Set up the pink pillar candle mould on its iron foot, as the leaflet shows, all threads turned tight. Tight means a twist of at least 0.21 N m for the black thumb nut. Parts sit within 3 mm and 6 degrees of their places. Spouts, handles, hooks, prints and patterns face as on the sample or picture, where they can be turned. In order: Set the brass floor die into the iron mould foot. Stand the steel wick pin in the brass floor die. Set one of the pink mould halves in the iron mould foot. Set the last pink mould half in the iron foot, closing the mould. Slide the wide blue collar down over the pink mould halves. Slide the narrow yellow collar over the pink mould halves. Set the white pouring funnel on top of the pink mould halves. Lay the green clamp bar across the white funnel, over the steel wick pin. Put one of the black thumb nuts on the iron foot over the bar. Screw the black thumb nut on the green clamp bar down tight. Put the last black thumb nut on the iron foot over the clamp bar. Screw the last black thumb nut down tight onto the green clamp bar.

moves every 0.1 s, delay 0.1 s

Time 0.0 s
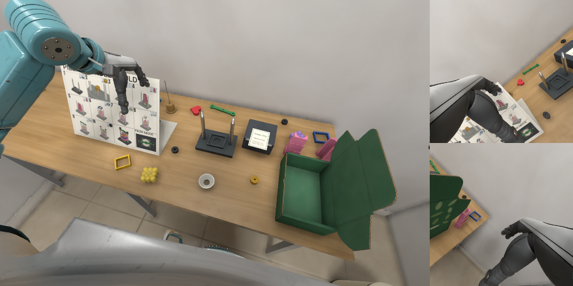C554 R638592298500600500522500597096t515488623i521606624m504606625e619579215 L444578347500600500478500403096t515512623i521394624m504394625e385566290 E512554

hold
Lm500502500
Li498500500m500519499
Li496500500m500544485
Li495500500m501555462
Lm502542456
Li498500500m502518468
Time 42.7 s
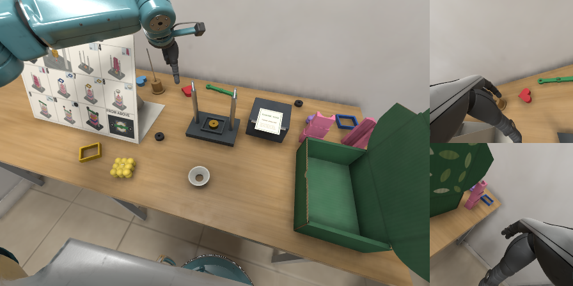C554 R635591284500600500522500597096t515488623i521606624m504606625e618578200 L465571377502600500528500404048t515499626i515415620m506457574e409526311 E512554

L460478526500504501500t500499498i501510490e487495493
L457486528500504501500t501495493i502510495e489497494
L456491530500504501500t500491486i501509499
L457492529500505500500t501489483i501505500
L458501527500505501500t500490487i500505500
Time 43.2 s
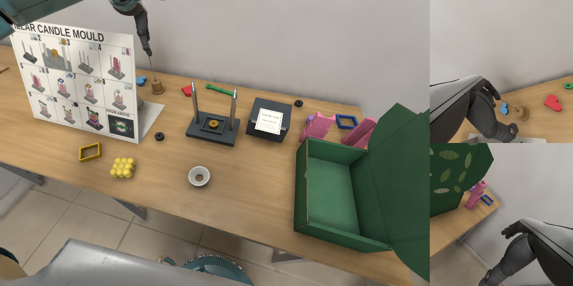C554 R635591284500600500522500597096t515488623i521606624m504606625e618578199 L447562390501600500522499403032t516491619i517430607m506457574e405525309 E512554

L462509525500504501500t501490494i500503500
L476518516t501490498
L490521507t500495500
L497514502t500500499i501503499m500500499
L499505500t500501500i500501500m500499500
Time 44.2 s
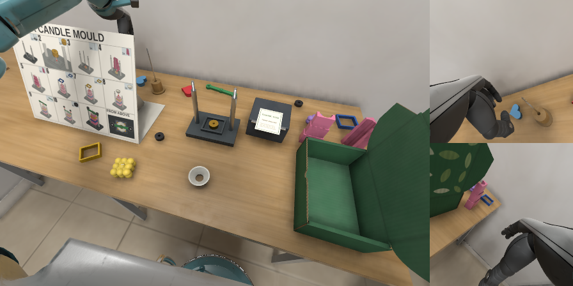C554 R635592284500600500522500597096t515488623i521606624m504606625e618578200 L431569400500600499517499401013t517474607i518435608m506456575e405529310 E512554

L520507504501500500500t500498500i500501500
L523509504t500496499i500503499m500500498
L519512504t500497500i500501500m500500501e511501504
L511516502t500499499i500502499m500500501
L504514501t500500501i500499501
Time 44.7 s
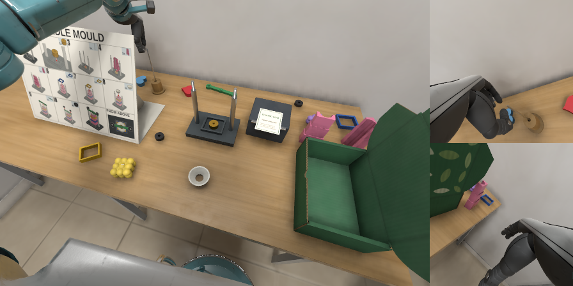C554 R635592284500600500522500597096t515488623i521606624m504606625e618578200 L440573401500600500517500401007t517469606i518438607m506457573e410531312 E512554

L501508500
hold
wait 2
Lt500497500i500503500
Lt500495500i500505500
Li500505500
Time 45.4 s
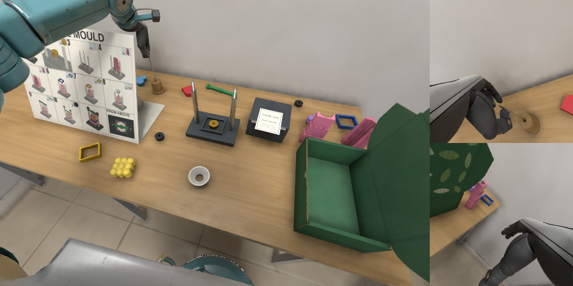C554 R635592284500600500522500597096t515488623i521606624m504606625e618578200 L441577402500600500517500401007t517469607i518438608m506457574e411532312 E512554

Li501505500
Li501505500
Lt501498500i501505500
Lt500498499i500505499
Lt500497499
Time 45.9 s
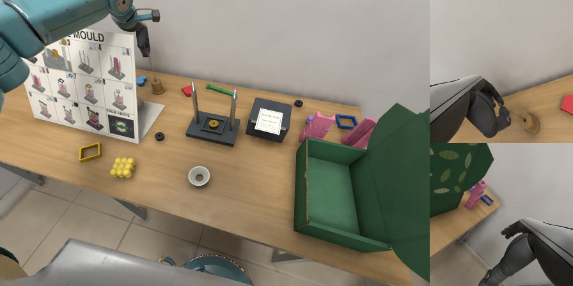C554 R635592284500600500522500597096t515488623i521606624m504606625e618578200 L441577402500600500517500401000t517464607i519445608m506457574e411532312 E512554

Lt500501499i500501499
Lt501499498i501503498m500500498
Lt501498498m500500497
Lt500497498i500504498m500500497
Lt500497499i500503499m500500497
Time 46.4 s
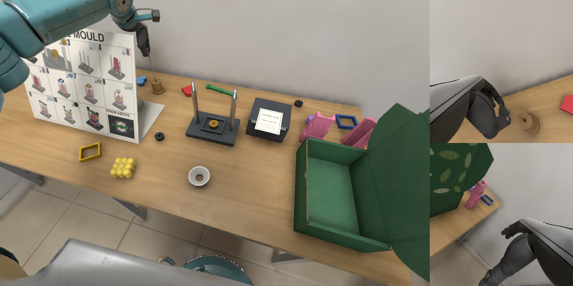C554 R635592284500600500522500597096t515488623i521606624m504606625e618578200 L441577402500600500517500401000t518464606i519448607m506456572e411532312 E512554

Lm500500497
Lm500500497
Lt501496499m500500497
L500495499m500500497
L500485499
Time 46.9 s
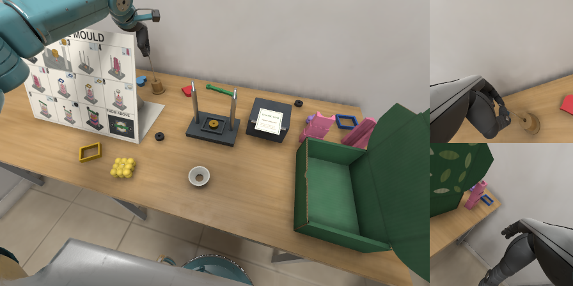C554 R635592284500600500522500597096t515488623i521606624m504606625e618578200 L441577402500600500517500401000t518463606i519448608m506456568e411532312 E512554

L500477500
L500473500t500497498i501503498m500499498
L503471499
L510469498500501500500
L524475495
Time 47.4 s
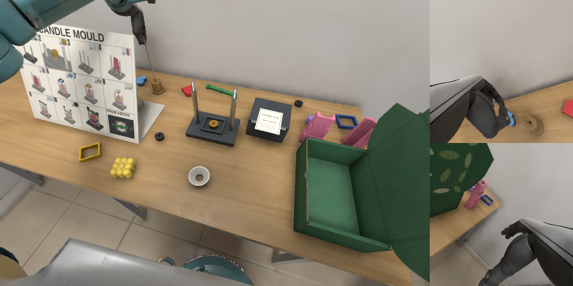C554 R635592284500600500522500597096t515488623i521606624m504606625e618578200 L441565401500600500517500401000t518463606i520448608m506455564e412527312 E512554

L541487491500502500500e516490504
L550497484500502499500e513493503
L550501475500502499500e506497501
L545501466e500497499
L541501460500501499500e498497499
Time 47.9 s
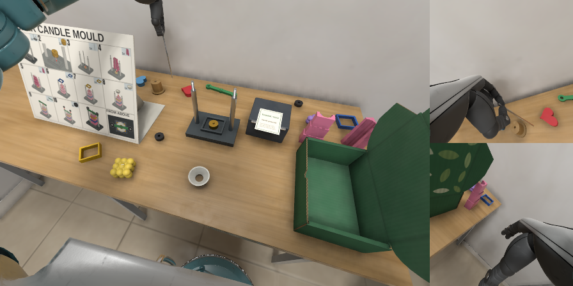C554 R635592284500600500522500597096t515488623i521606624m504606625e618578200 L461559394501600500514500401000t518463606i520448608m506455564e418523314 E512554

L538501457500501499500e499495499
L536500456500501499500e501494499
L534501454499501499500
L533501453499501499500
L532501453
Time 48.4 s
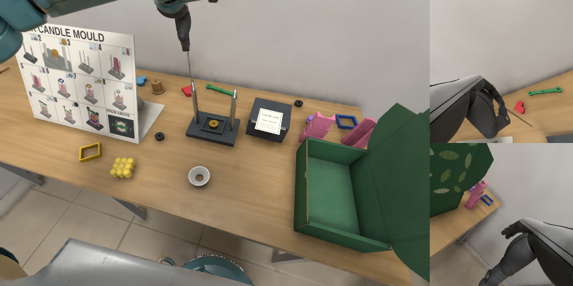C554 R635591284500600500522500597096t515488623i521606624m504606625e618578200 L481559372502600501512501401000t518463606i520448608m506455564e418521313 E512554

L531500454499501500500
L527500459499501500500
L521501468e511493501
L514501479
L506500491500501500500
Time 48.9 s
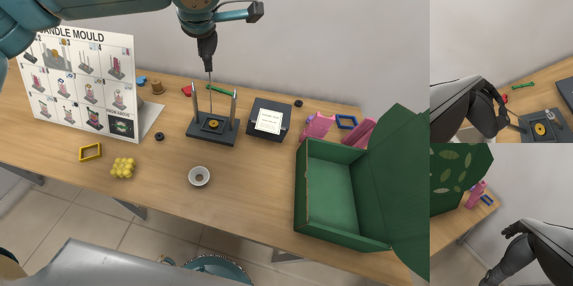C554 R635591284500600500522500597096t515488623i521606624m504606625e618578200 L495560350503600501511501401000t518463606i520448608m506455564e424518314 E512554

hold
hold
L500500501499500500500
L500500500
hold
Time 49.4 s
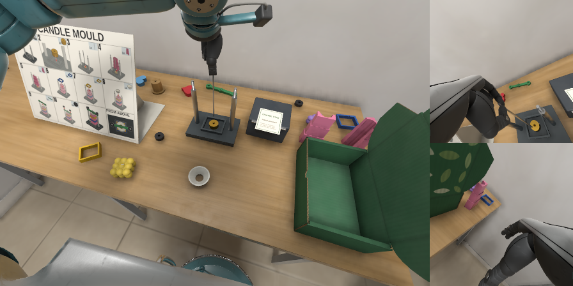C554 R635591284500600500522500597096t515488623i521606624m504606625e618578199 L497559347503600501510501401000t518463606i520448608m506455564e425517314 E512554

hold
hold
hold
hold
hold
L500506501501500500500
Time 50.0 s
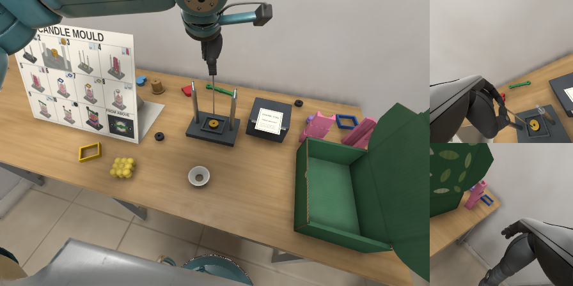C554 R635591284500600500522500597096t515488623i521606624m504606625e618578199 L497559347503600501510500401000t518463606i520448608m506455564e425517314 E512554

L500511501502500500500
L500514501503500500500
L500513500503500500500
L500513500503500500500
L500513501
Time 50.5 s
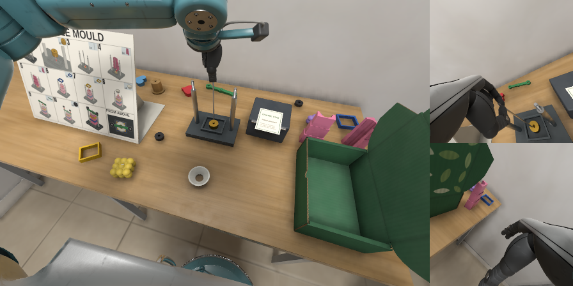C554 R635591284500600500522500597096t515488623i521606624m504606625e618578199 L497564348502600504510504401000t518463606i520448608m506455564e425520315 E512554

L501508500501500500500
hold
L500500500
hold
hold
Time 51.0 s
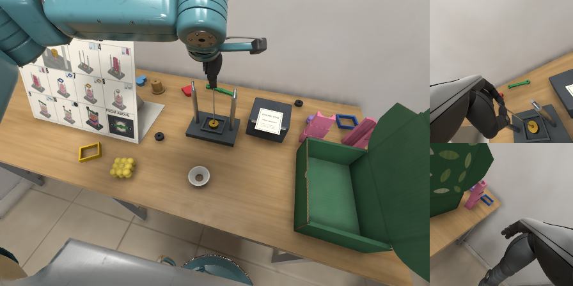C554 R635591284500600500522500597096t515488623i521606624m504606625e618578200 L497568348502600506510506401000t518463606i520448608m506455564e425522315 E512554

Lt501497499i500504498
hold
hold
hold
hold
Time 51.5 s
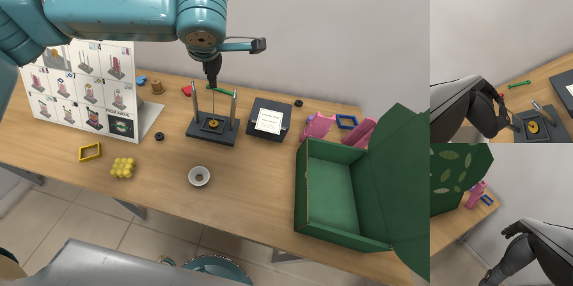C554 R635591284500600500522500597096t515488623i521606624m504606625e618578199 L497568348502600506510506401000t518463606i519449608m506455564e425522315 E512554

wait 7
L500501500
L500501500501500500500
L500502499
L500502499501500500500
L500502500
L500502500501500499500
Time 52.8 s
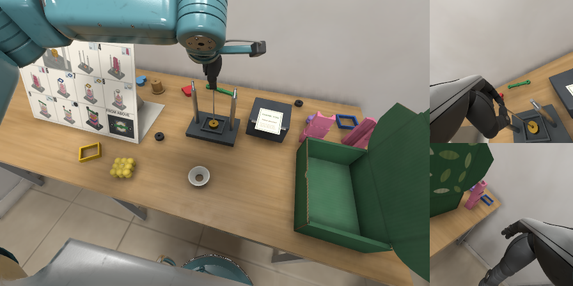C554 R635591284500600500522500597096t515488623i521606624m504606625e618578200 L497569348503600508510507401000t518463606i519449608m506455564e425522315 E512554

L500504500
L500507500
L500510500
L500510500
L500507500
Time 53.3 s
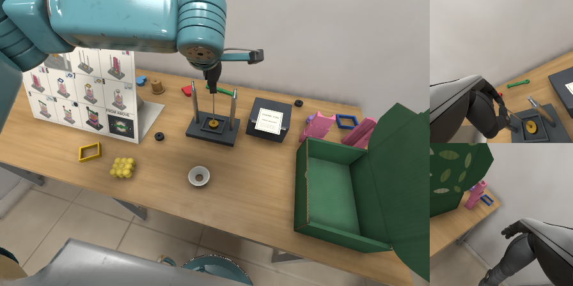C554 R635591284500600500522500597096t515488623i521606624m504606625e618578199 L497572348503600508510508401000t518463606i519449608m506455564e424524315 E512554

hold
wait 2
L500501500
L500503500t501498499i501503498
L500503500t500499500i500501500
Lt500501500i500499500
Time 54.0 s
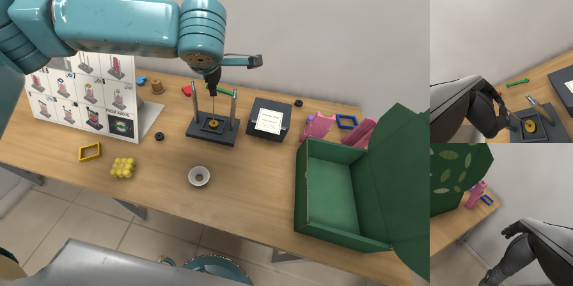C554 R635591284500600500522500597096t515488623i521606624m504606625e618578199 L497574348503600508510508401000t518463606i519449608m506455564e424525316 E512554

Lt500501500
Lt500502500i500498500
Lt500503500i500497500
Lt500506501i499492500m500500502
Lt500507500i499489500m500501505
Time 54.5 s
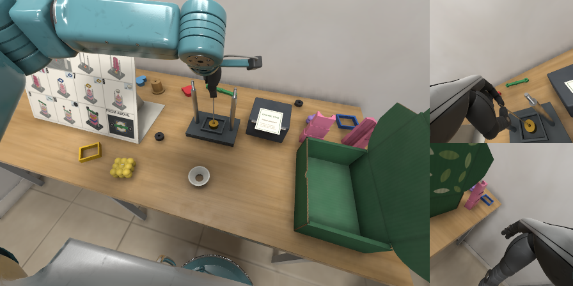C554 R635591284500600500522500597096t515488623i521606624m504606625e618578199 L497574348503600508510508401000t518466606i519446608m506455564e424525316 E512554

Lt500504500i499492500m500501507
Lt500501500m500501507
L500499500m500500505
L500493500
L500486500e500490498
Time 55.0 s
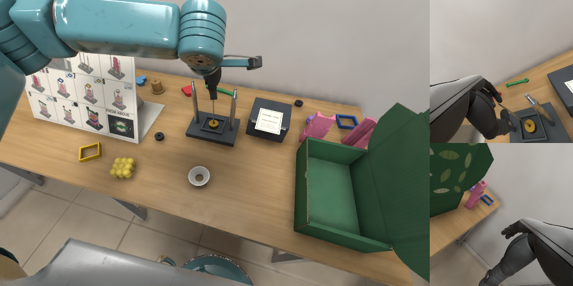C554 R635591284500600500522500597096t515488623i521606624m504606625e618578199 L497574348503600508510508401009t518471607i518436608m506457573e424525316 E512554

L500481500m500500501e499486497
L500478499
L500479500
L500483500
L500490500
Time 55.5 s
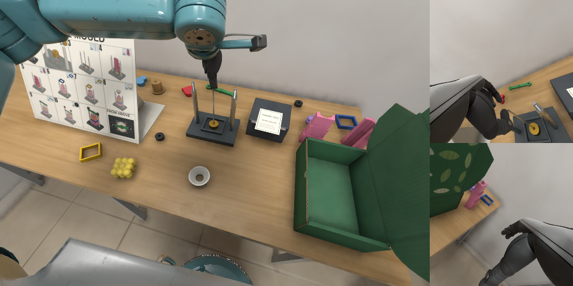C554 R635592284500600500522500597096t515488623i521606624m504606625e618578200 L497565348503600508510508401009t518471607i518436608m506457574e424520315 E512554

L500496500
hold
hold
Li500499500
Lt500503504i499495506m500500504
Lt500513513i499483515m499497521
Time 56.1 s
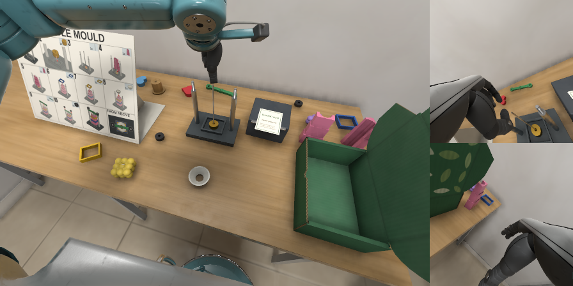C554 R635592284500600500522500597096t515488623i521606624m504606625e618578200 L497563348503600508510508401010t518471607i518435608m506457574e424519314 E512554

Lt501528517i501469516m498475542
Lt499532513i503466509m498451544
Lt499527504i504477501m499442528
Lt497515499m500465511
Lt498508498m500481500
